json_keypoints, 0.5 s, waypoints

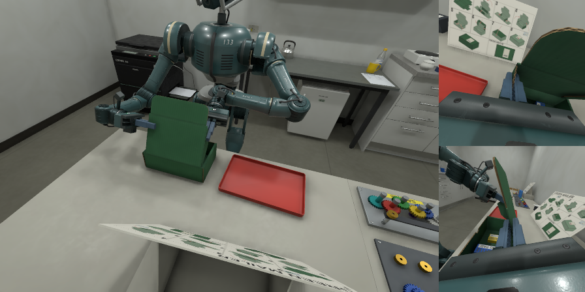R 523 -91 974, 0 100 0, 90 0 43, 7. L 508 107 968, 94 7 -34, 9 -100 4, 2. Base. Camera 1040 290 1387, -75 -19 -63, -29 95 6
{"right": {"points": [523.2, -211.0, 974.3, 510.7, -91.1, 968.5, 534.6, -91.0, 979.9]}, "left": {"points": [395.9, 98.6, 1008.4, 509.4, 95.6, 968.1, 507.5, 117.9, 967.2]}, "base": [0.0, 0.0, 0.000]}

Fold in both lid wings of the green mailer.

{"right": {"points": [496.6, -211.2, 955.3, 489.9, -91.1, 949.3, 504.7, -91.3, 962.8]}, "left": {"points": [367.5, 98.9, 945.1, 487.8, 98.0, 938.7, 486.2, 117.9, 937.5]}, "base": [0.1, -0.2, 0.000]}
